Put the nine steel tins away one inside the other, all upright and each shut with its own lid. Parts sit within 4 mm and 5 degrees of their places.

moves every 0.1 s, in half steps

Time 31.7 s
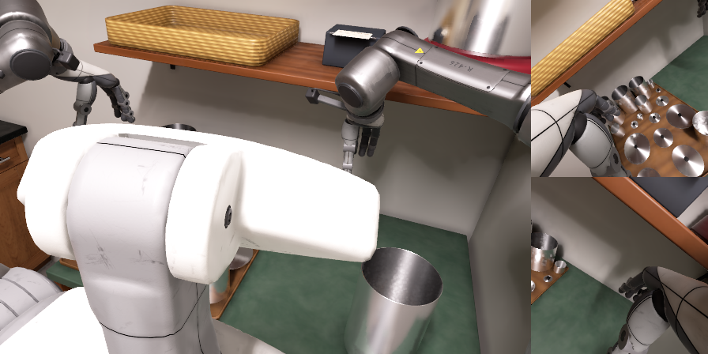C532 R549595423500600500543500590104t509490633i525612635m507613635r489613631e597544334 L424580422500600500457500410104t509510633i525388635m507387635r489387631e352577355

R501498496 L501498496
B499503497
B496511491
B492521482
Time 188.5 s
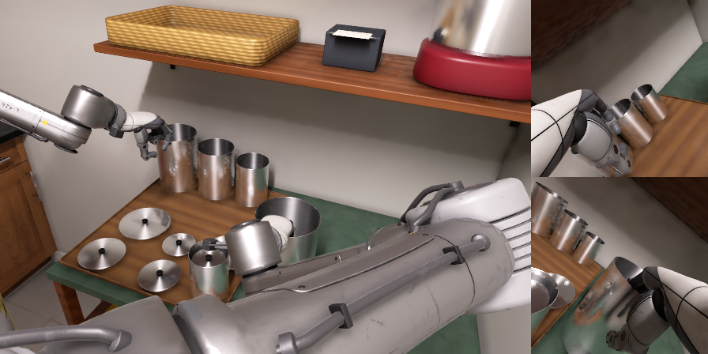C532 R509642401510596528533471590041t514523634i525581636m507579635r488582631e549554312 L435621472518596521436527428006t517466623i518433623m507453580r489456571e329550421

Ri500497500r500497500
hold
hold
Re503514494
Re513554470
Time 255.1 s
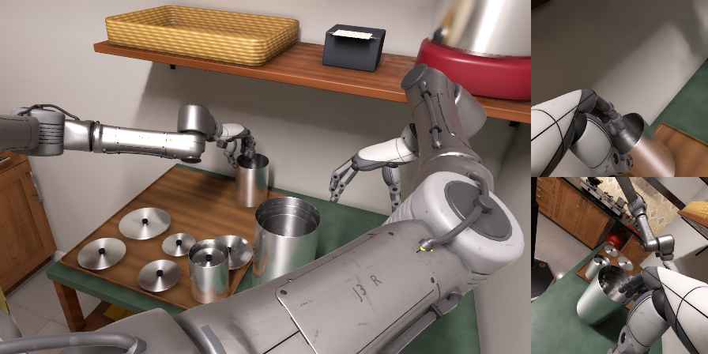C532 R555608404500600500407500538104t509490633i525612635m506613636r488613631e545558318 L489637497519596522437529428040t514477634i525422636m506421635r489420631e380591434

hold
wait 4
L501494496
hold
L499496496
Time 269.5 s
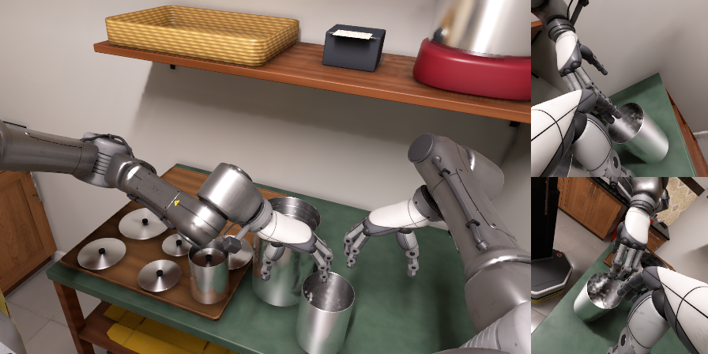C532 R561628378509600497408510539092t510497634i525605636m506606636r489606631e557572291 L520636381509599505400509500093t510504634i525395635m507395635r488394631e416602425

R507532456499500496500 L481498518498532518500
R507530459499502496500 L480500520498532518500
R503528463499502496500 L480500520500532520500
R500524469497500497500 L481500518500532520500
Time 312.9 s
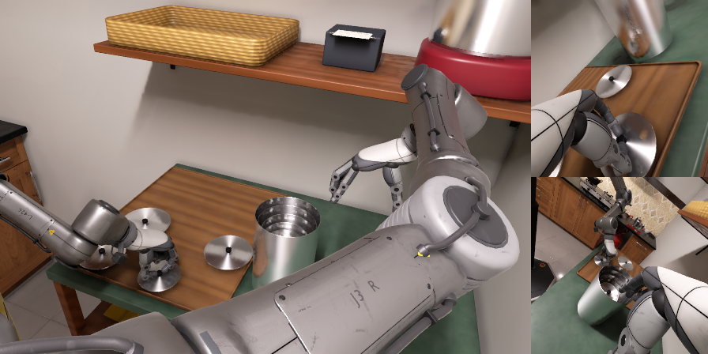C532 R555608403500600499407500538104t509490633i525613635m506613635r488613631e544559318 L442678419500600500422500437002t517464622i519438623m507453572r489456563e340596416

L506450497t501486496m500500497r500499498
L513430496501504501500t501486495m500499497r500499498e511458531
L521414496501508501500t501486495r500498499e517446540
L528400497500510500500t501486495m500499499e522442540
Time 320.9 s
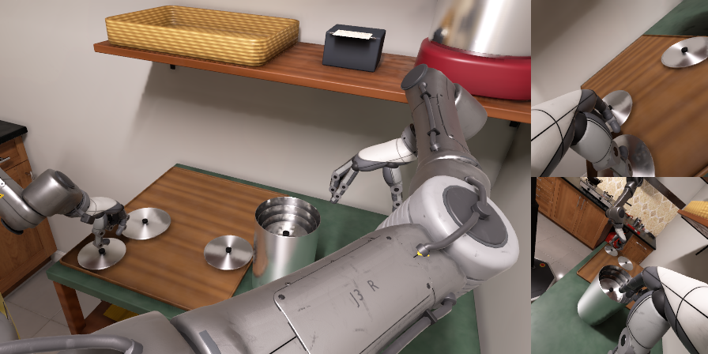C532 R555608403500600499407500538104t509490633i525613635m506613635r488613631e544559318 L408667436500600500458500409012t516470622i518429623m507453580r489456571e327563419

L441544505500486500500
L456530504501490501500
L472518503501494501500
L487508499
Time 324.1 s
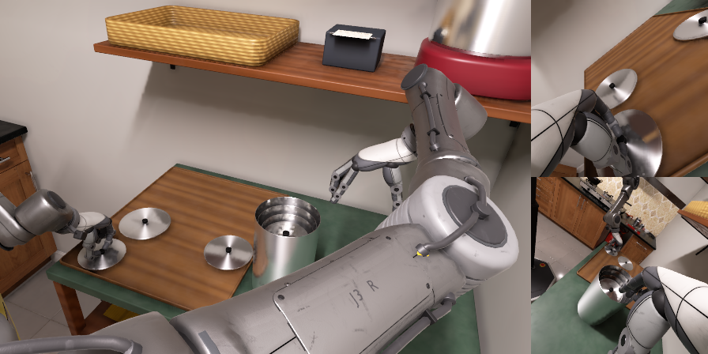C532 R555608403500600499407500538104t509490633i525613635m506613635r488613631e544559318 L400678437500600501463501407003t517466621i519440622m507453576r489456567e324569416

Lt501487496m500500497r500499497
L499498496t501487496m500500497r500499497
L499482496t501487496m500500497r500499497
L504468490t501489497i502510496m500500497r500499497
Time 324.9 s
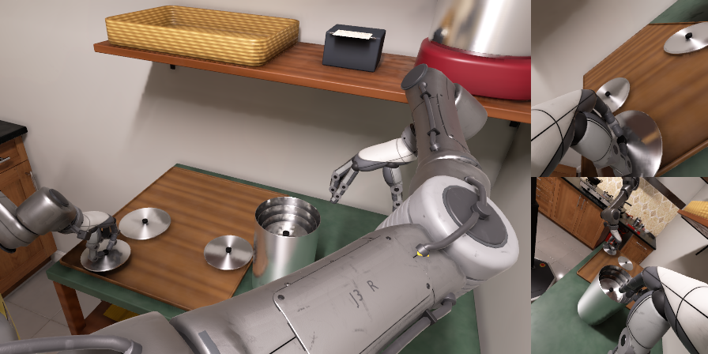C532 R555608403500600499407500538104t509490633i525613635m506613635r488613631e544559318 L407672429500600501464501407004t517466622i519439624m507452568r489454560e326572416

L588450447500514500500t501490497i502510495m500499499
L589442454499524501500t501489496i502511494
L589436460499530501500t501488496i502512493
L589434460500532500500t501487496i502513493
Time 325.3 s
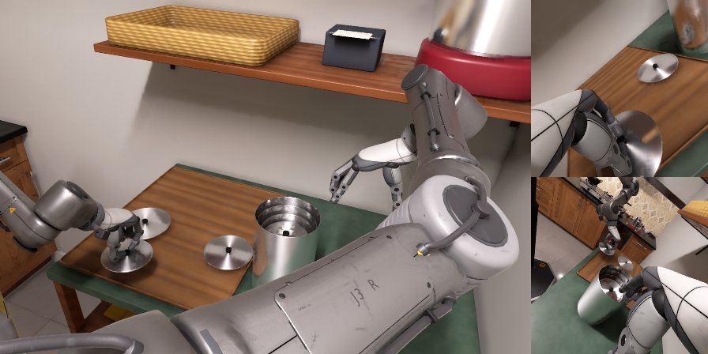C532 R555608403500600499407500538104t509490633i525613635m506613635r488613631e544559318 L426661420500600500450500413004t517466622i519439623m507451567r489454560e334578421

L589434462500532500500t501486496e555512536
L585438464499530499500t501486496e561510536
L562454475499522499500t501486495e545506526
L537472483500514500500t501487495
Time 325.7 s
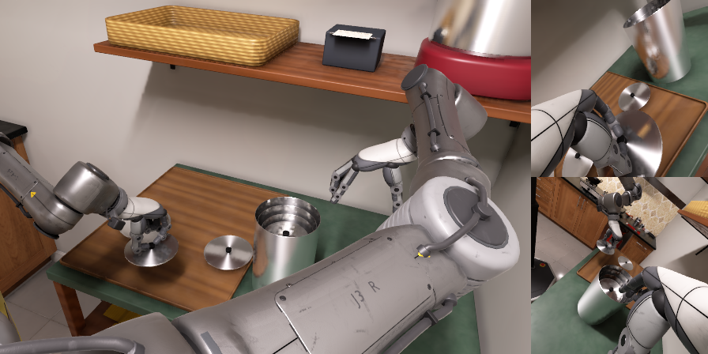C532 R555608403500600499407500538104t509490633i525613635m506613635r488613631e544560318 L443649413500600500434500425004t517465622i520439623m507451567r489454560e345581427

L540482478501512499500t501487495e512582472
L534482480500510497500t501487496e489674401
L513486493t501487496e483702354
L501488499501502501500t501487496e505664363
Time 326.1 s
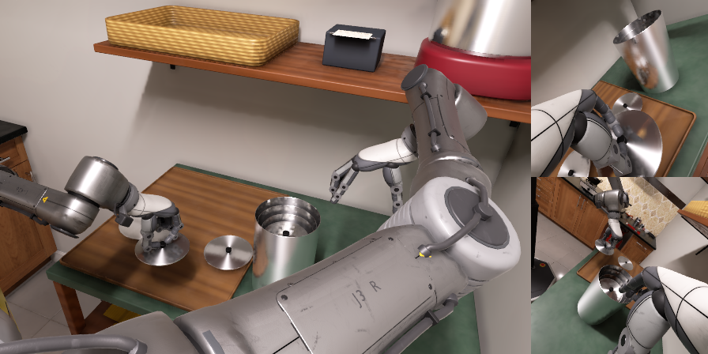C532 R555608403500600499407500538104t509490633i525613635m506613635r488613631e544560318 L449646411501600499429500430004t517465622i520439623m507451567r489454560e344608411

L507488496503502500500t501487496e535622393
L517488492503504500500t501487496e549590424
L524486490501506501500t501487496e558570442
L551470481501514501500t501487496e588554475
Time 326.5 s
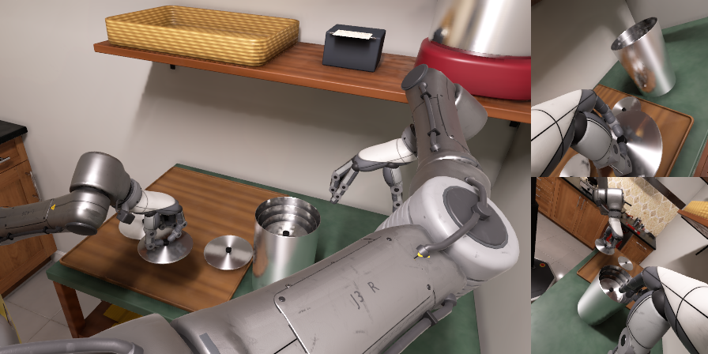C532 R555608403500600499407500538104t509490633i525613635m506613635r488613631e544559318 L452643410500600500426500433004t517465622i520439623m507451567r489454560e352628393

L577454469501520501500t501487495e613532518
L594446464501524501500t501487495
L599446464500524500500t501487496
L601450465500524500500
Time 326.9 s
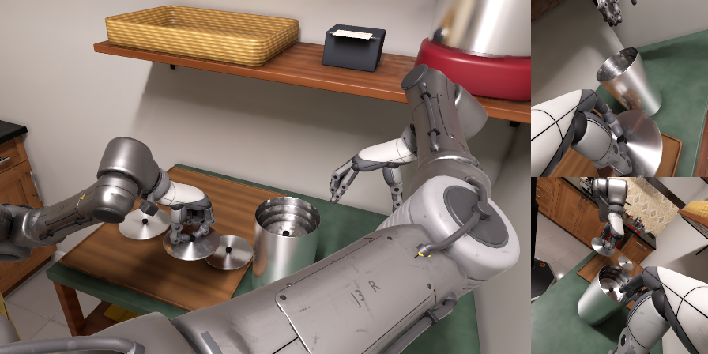C532 R555608403500600499407500538104t509490633i525613635m506613635r488613631e544559318 L470634403500600500416500445004t517465622i520439623m507451567r489454560e376632399

L601452465500524500500
L603456474499524499500
L605460487500522497500
L605466509500518497500
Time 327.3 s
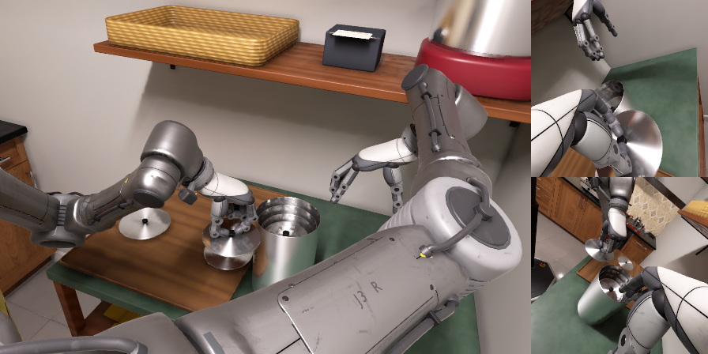C532 R555608403500600499407500538104t509490633i525613635m506613635r488613631e544559318 L492625398499600500408500460004t517465622i520439623m507451567r489454560e400627405

L603474530499514499500
L594486553
L580494567500502497500
L560502570
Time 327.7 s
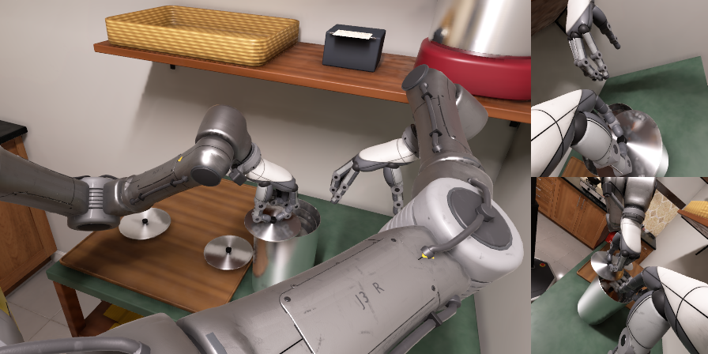C532 R555608403500600500407500538104t509490633i525613635m506613635r488613631e544559318 L512622408498600500406498467004t517465622i520439623m507451567r489454560e416619410

L543504564
L527504547
L515502530
L506502517
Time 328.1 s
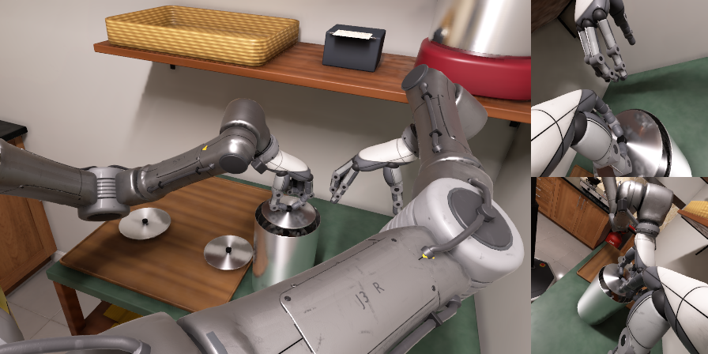C532 R555608403500600500407500538104t509490633i525613635m506613635r488613631e545559318 L519623418499600499406499467004t517465622i520439623m507451567r489454560e419616413

hold
L497498500
hold
hold
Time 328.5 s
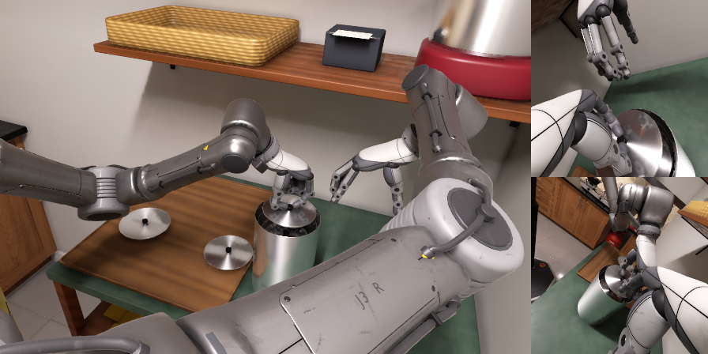C532 R555608403500600499407500538104t509490633i525613635m506613635r488613631e544559318 L519623419500600500406500466004t517465622i520439623m507451567r489454560e419616413

hold
L499498499
hold
L499498499
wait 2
L497514497501500496500
L496530496503500494500
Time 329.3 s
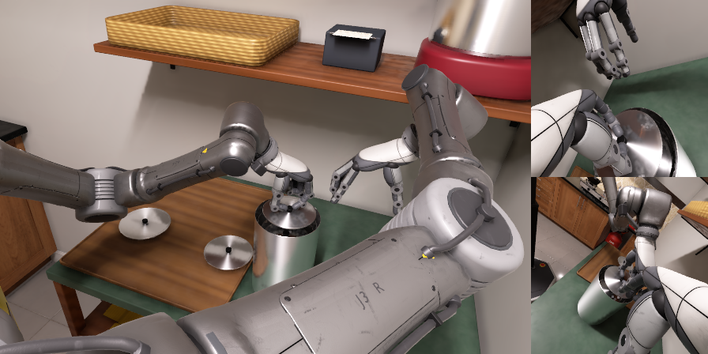C532 R555608403500600499407500538104t509490633i525613635m506613635r488613631e544559318 L519626419502600500406502466004t517465622i520439623m507451567r489454560e418616412

L496544496501500496500
L499546496
L500538497
L500526497
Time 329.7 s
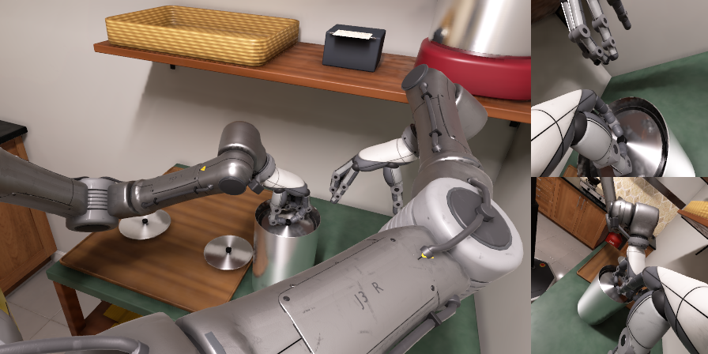C532 R555608403500600499407500538104t509490633i525613635m506613635r488613631e544559318 L519634419503600501406503466004t517465622i520439623m507451567r489454560e414621409

L500518497
L499512496
L497504497
hold
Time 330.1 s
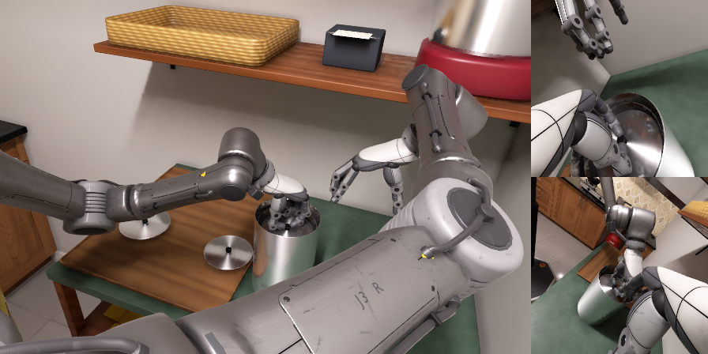C532 R555608403500600500407500538104t509490633i525613635m506613635r488613631e544559318 L519637419503600501406503466004t517465622i520439623m507451567r489454560e413622408

L499498499
hold
Lt502490497i501510495
Lt500497499i500504498
Lt500501500i501500500
Li501499500
hold
Lt500501500i500499500
hold
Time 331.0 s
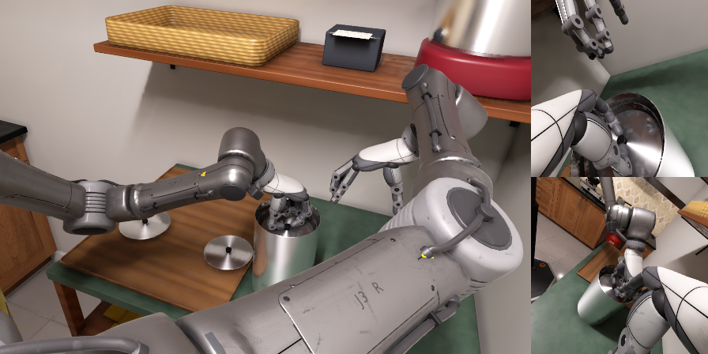C532 R555608403500600499407500538104t509490633i525613635m506613635r488613631e544559318 L519637419503600501406503466007t517468622i520437623m507451567r489454560e413622408

hold
hold
L499480499t499504500i499497500
L499460499t499505500i498491500m500501505r500502504
L500438497t499503500i498493500m500501506r500503507
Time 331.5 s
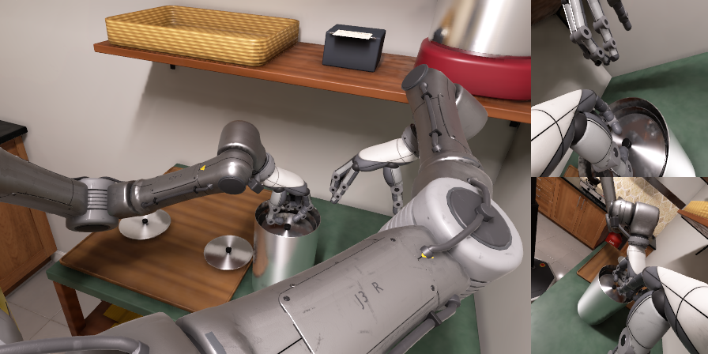C532 R555608403500600499407500538104t509490633i525613635m506613635r488613631e544559318 L519632419503600501406503466014t516472622i519431623m507452570r489455562e414621409

L499430499t500499500m500500506r500503507
L489436503m500500506r500501506
L474450514t500498500m500500506r500500504
L450470529500498500500m500501505r500499503
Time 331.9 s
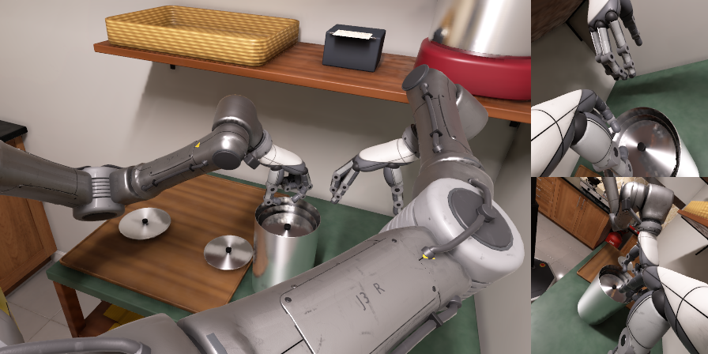C532 R555608403500600500407500538104t509490633i525613635m506613635r488613631e544559318 L516620421503600501406503466013t516470622i518429624m507452578r489457570e415616414

L429488542499498501500m500500502
L413506552m500500501r500500501
L411518555500498503500
L419542549500496503500
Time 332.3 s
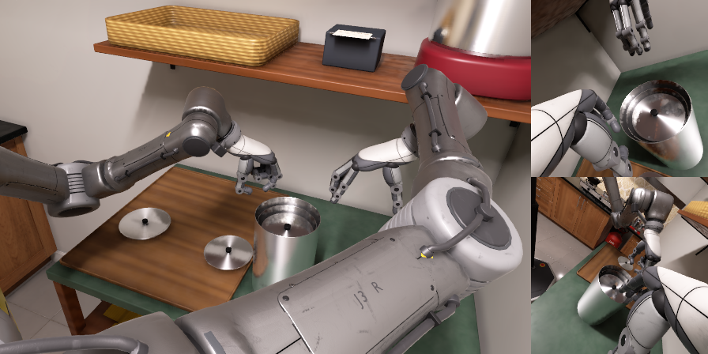C532 R555608403500600499407500538104t509490633i525613635m506613635r488613631e544559318 L499622432502600501407502464013t516470622i518429624m507453580r489457571e400617417

L433566541
L455588528499496501500
L469600517
L476606513501498501500
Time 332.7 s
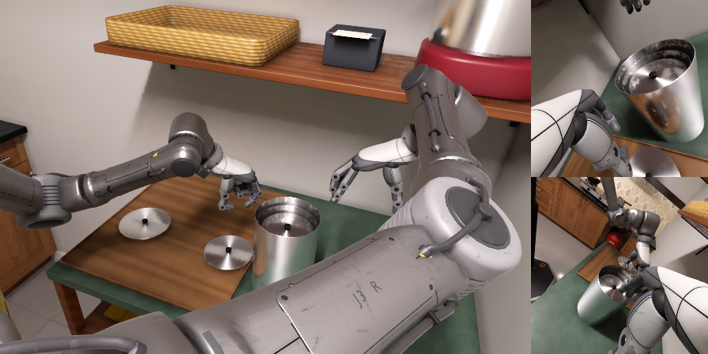C532 R555608403500600499407500538104t509490633i525613635m506613635r488613631e544559318 L489642438501600499407501462013t516470622i518429624m507453580r489457571e386622412

L477606511501498501500
L479604510501496501500
L480600508
L483586508
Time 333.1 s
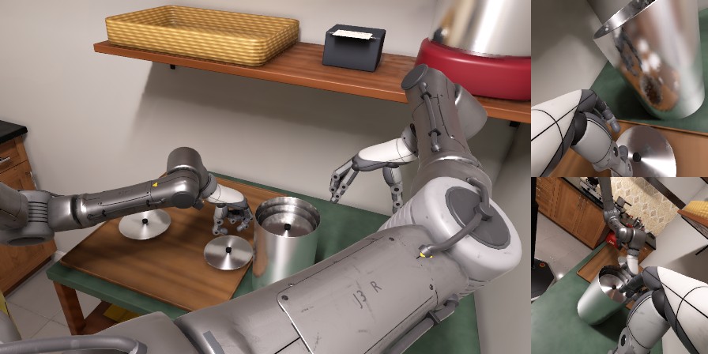C532 R555608403500600499407500538104t509490633i525613635m506613635r488613631e544559318 L485663441500600499408500461013t516470622i518429624m507453580r489457571e380628405

L484568507501498499500
L489548503
L494530500501498501500
L497514500
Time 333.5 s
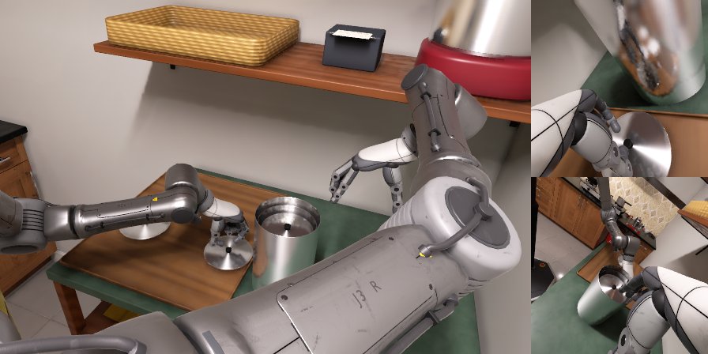C532 R555608403500600499407500538104t509490633i525613635m506613635r488613631e544559318 L483673442500600500408500460013t516470622i518429624m507453580r489457571e378630402

hold
hold
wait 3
L501496496
hold
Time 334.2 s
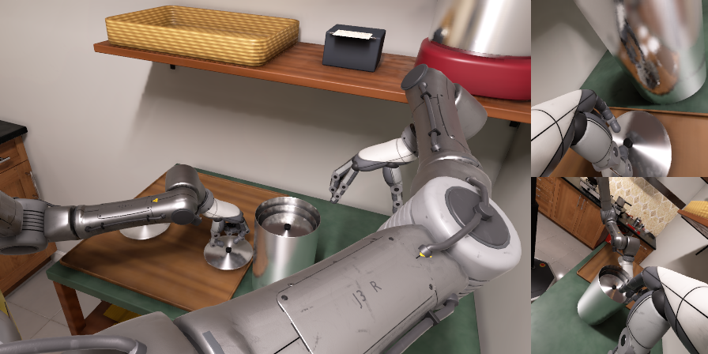C532 R555608403500600499407500538104t509490633i525613635m506613635r488613631e544559318 L483673442500600500408500460013t516470622i518429624m507453580r489457571e378630401

hold
hold
L500510497
L500524497
L500526497
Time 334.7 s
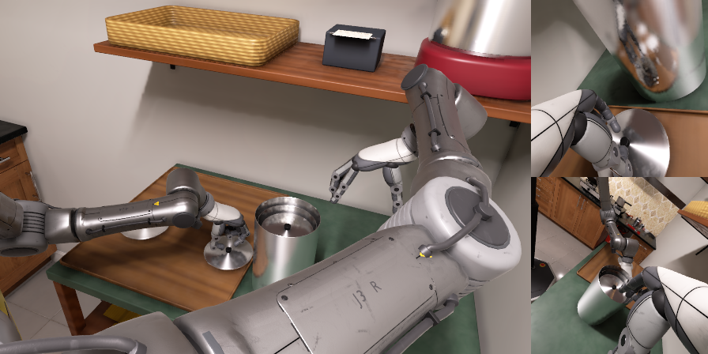C532 R555608403500600499407500538104t509490633i525613635m506613635r488613631e544559318 L483676442500600500408500460013t516470622i518429624m507453580r489457571e378631401

L499520496
hold
hold
hold
hold
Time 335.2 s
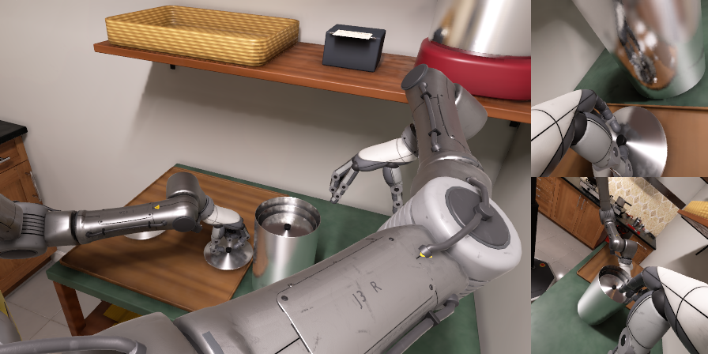C532 R555608403500600499407500538104t509490633i525613635m506613635r488613631e544559318 L483678442500600500408500460013t516470622i518429623m507453580r489457571e378631400

Lt500497500i500503500
Lt501495500i501504500
L500500497
Lt501495500i501504501
Lt500501500i500504501
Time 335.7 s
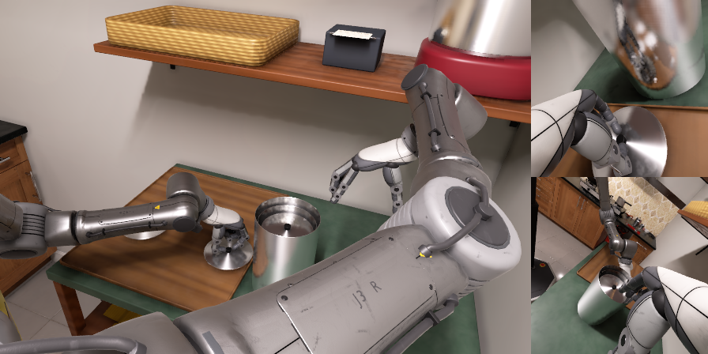C532 R555608403500600499407500538104t509490633i525613635m506613635r488613631e544559318 L483678442500600500408500460006t517466622i519433623m507453580r489457571e378631400

Lt500501500i500504501
Li500504501
L499502499500500500500i500505500
Li500505500
L497502497t501494498i501504498r500500499
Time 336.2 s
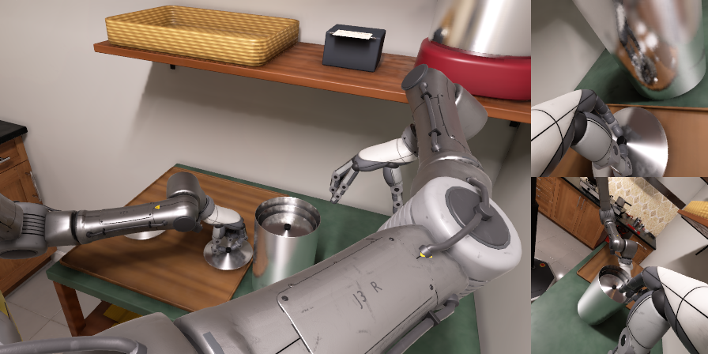C532 R555608403500600499407500538104t509490633i525613635m506613635r488613631e544559318 L484678442500600500408500460005t517467623i519439624m507453580r489457571e379631400

Lt501488496i501508495m500500497r500500497
Lt501483494i502512493r500500497
Lt501485495m500500496r500500497
Lt501486495m500500497r500500497
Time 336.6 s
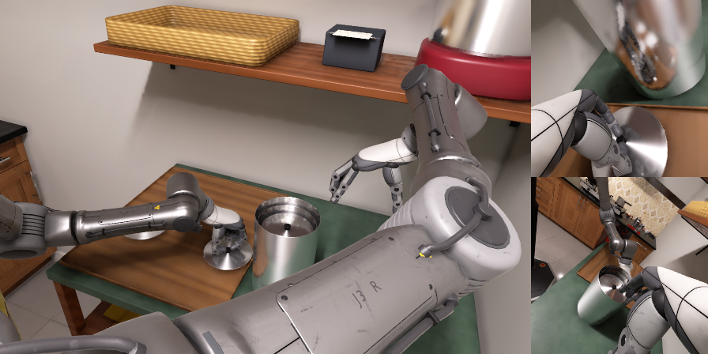C532 R555608403500600499407500538104t509490633i525613635m506613635r488613631e544559318 L483678442500600500408500460003t517465622i519439623m507453576r489457568e378631400

Lt501486496m500500497r500500497
Lt501486496m500500497r500500497
Lt501486496m500500497r500499497
L500490497t501486495m500500497r500499497
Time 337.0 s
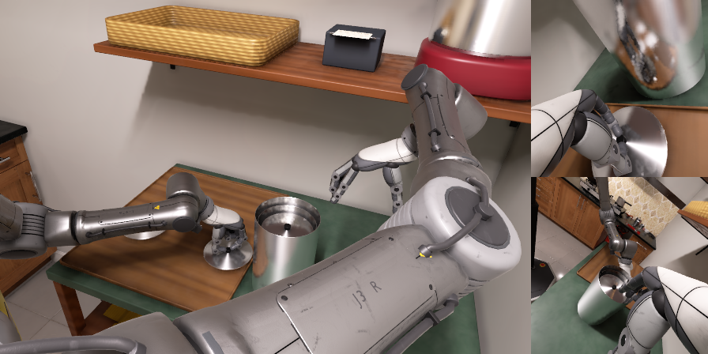C532 R555608403500600499407500538104t509490633i525613635m506613635r488613631e544559318 L483678442500600500408500460003t517465622i519439623m507453572r489456563e378631400

L500474497t501486495m500500497r500499497
L501450499t501486495m500500497r500499498
L500430497t501486495m500499497
L500412497t501486495r500498499
